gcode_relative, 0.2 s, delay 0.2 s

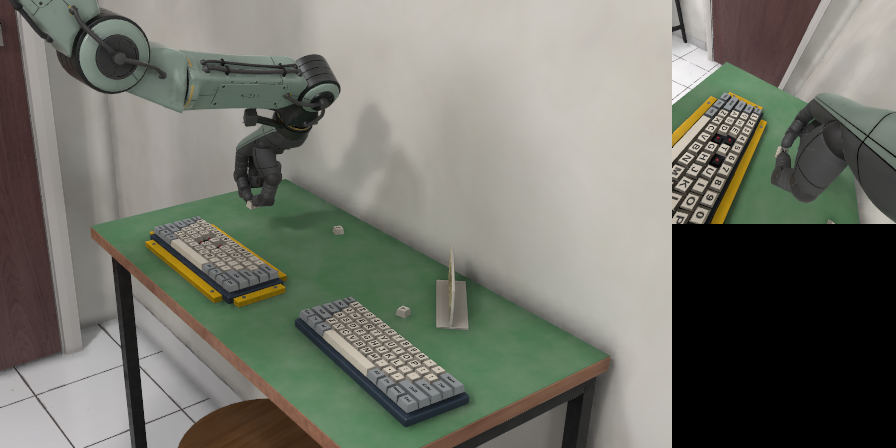R 462 360 65, -11 -14 -98, -45 89 -7, 2, tips 22 40 128, 25 69 131, 8 53 79, -13 50 71. Base. Camera 506 -1043 650, 6 91 -41, 100 -7 1

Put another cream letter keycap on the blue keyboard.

G91 G1 X-7.5 Y-4.0 Z-1.2 A0.4 B0.4 C8.4 S0.0
